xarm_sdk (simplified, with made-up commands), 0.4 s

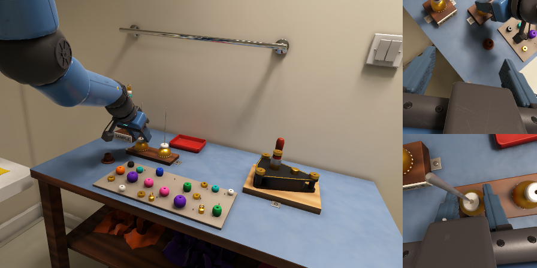R 595 -60 63, 64 3 -76, 5 -100 0, 37. L 464 120 239, 45 -45 -77, -70 -71 0, 94. Camera -67 -547 399, 86 35 -36, 41 -91 10
right.set_servo_cartesian([594.8, -59.8, 63.3, 179.7, -40.1, 3.3])
right.set_gripper_position(334)
left.set_servo_cartesian([464.3, 120.2, 238.8, 179.7, -39.8, -44.5])
left.set_gripper_position(850)

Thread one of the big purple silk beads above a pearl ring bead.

right.set_servo_cartesian([571.0, -64.1, 63.0, 179.7, -40.1, 3.3])
left.set_servo_cartesian([464.2, 120.1, 239.1, 179.7, -39.8, -44.5])
